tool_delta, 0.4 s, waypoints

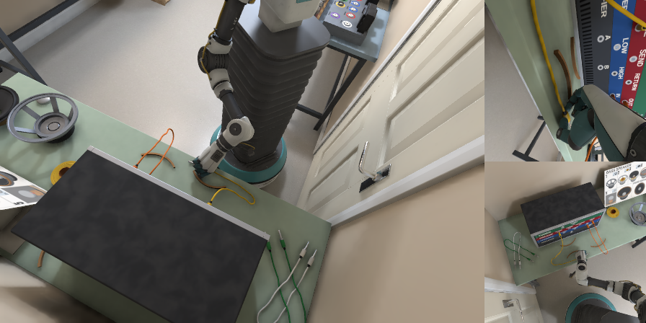R -67 831 403, -61 77 18, -29 0 -96, 5, tips 18 31 105, 18 60 107, 7 43 73, -10 40 65, -21 39 58. Base. Camera 1632, 11 88 46, 99 -12 0

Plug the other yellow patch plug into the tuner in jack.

R488500485500500500495t500506499i501495499m500500496r500500495l500501496 B500500500
